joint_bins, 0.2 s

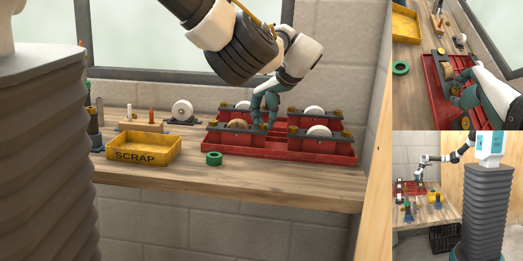R joints 15 46 72 74 -70 -57, 449 -490 84, -1 -1 -100, 78 63 -1, 27, tips 16 25 124, 24 67 125, 6 66 125, -10 43 56, -22 42 51. Torso joints 447. Base. Camera -542 -436 406, 93 12 -34, 13 -99 1

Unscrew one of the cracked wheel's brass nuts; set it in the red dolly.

104 129 157 93 160 210 84 128 129 128 128 129 128 128 128 128 128 128 131 128 128 130 128 128 128 128
